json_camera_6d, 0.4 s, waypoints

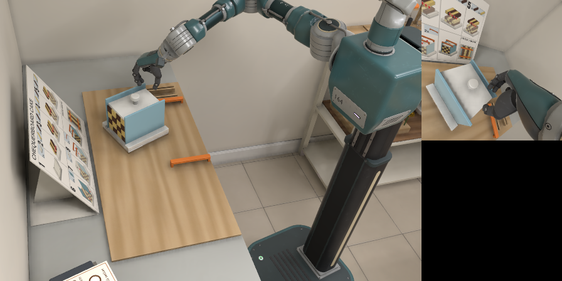R -210 -190 1536, -10 70 70, -92 -34 21, 38, tips 15 20 125, 24 73 125, 6 73 125, -10 41 66, -21 39 59. Base. Camera 1128, 10 -72 -68
{"arm": {"position": [-0.210, -0.190, 1.536], "rotation": [-0.386, 0.625, -0.678, -0.917, -0.339, 0.210], "gripper": 0.038, "thumb": [0.015, 0.020, 0.125], "index": [0.024, 0.073, 0.125], "middle": [0.006, 0.073, 0.125], "ring": [-0.010, 0.041, 0.066], "little": [-0.021, 0.039, 0.059]}, "base": [0.000, 0.000, 0.000]}

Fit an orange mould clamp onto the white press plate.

{"arm": {"position": [-0.143, -0.217, 1.617], "rotation": [-0.774, 0.391, -0.498, -0.627, -0.583, 0.516], "gripper": 0.039, "thumb": [0.015, 0.020, 0.125], "index": [0.024, 0.073, 0.125], "middle": [0.006, 0.074, 0.125], "ring": [-0.010, 0.041, 0.065], "little": [-0.021, 0.039, 0.059]}, "base": [0.000, 0.000, 0.000]}
